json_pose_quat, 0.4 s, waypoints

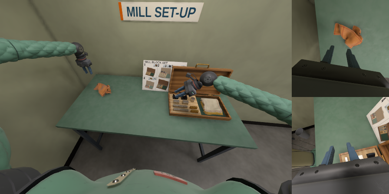R 640 -190 1087, 6 70 -71, 100 -9 0, 40. L 881 566 1082, 0 0 -100, -18 -98 0, 40. Base. Head 3 47. Camera 143 4 1585, 67 4 -74, 5 -100 0
{"right": {"position": [0.640, -0.190, 1.087], "rotation": [0.259, -0.683, -0.623, -0.281], "gripper": 0.040}, "left": {"position": [0.881, 0.566, 1.082], "rotation": [0.002, 0.996, -0.089, -0.001], "gripper": 0.040}, "base": [0.000, 0.000, 0.000], "head": [0.053, 0.821]}

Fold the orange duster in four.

{"right": {"position": [0.639, -0.190, 1.087]}, "left": {"position": [0.889, 0.575, 1.041], "rotation": [0.003, 0.952, -0.306, -0.001]}, "head": [0.057, 0.818]}
